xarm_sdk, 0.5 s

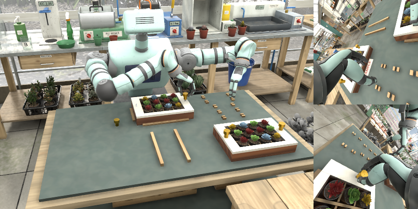R 374 166 96, 0 0 -100, 25 97 0, 19, tips 13 22 105, 18 53 105, 4 54 105. L 476 351 132, -1 0 -100, -82 57 1, 50, tips 13 -9 104, 18 -71 106, 4 -71 105. Base. Camera 1497 -203 699, -85 17 -49, 20 98 0
right.set_servo_cartesian([374.4, 165.6, 95.6, -179.8, -0.2, 165.4])
right.set_gripper_position(200)
right.move_thumb(12.6, 21.8, 104.8)
right.move_index(17.8, 52.9, 105.5)
right.move_middle(4.0, 53.8, 105.2)
left.set_servo_cartesian([476.2, 351.4, 132.2, 179.6, -0.1, -124.8])
left.set_gripper_position(524)
left.move_thumb(12.7, -8.5, 104.5)
left.move_index(17.8, -70.7, 105.5)
left.move_middle(3.6, -70.8, 105.4)
base.move(0.0, 0.0, 0.0)

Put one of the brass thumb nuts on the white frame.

right.set_servo_cartesian([373.6, 165.6, 93.2, -179.9, -0.1, 165.4])
right.set_gripper_position(41)
right.move_thumb(13.6, 30.8, 102.8)
right.move_index(17.3, 47.9, 104.1)
right.move_middle(3.5, 50.1, 103.7)
left.set_servo_cartesian([476.1, 351.3, 132.3, 179.6, 0.0, -124.8])
left.set_gripper_position(521)
left.move_thumb(12.6, -8.2, 104.5)
left.move_index(17.8, -70.9, 105.5)
left.move_middle(3.5, -70.6, 105.3)
base.move(-0.1, 0.0, 0.0)
